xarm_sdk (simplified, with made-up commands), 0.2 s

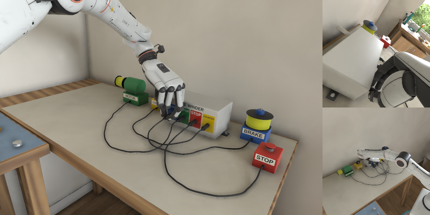R 747 -106 58, 2 0 -100, -39 -92 0, 11, tips 21 49 177, 34 80 178, 9 81 178, -14 60 79, -31 59 72. Base. Camera 28 -303 384, 88 27 -38, 31 -95 3
arm.set_servo_cartesian([747.1, -106.1, 57.7, -179.9, -0.9, -23.0])
arm.set_gripper_position(66)
arm.move_thumb(20.5, 48.6, 176.6)
arm.move_index(33.9, 79.7, 177.8)
arm.move_middle(9.3, 81.2, 177.9)
arm.move_ring(-14.2, 60.3, 79.5)
arm.move_little(-31.3, 59.4, 72.1)
base.move(0.0, 0.0, 0.0)

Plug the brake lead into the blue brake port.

arm.set_servo_cartesian([739.0, -102.8, 52.8, -180.0, -2.0, -24.5])
arm.set_gripper_position(81)
arm.move_thumb(19.2, 48.4, 176.4)
arm.move_index(33.9, 81.2, 177.6)
arm.move_middle(9.3, 82.3, 177.7)
arm.move_ring(-14.4, 60.0, 79.5)
arm.move_little(-30.7, 59.4, 72.0)
base.move(-0.3, 0.0, 0.0)
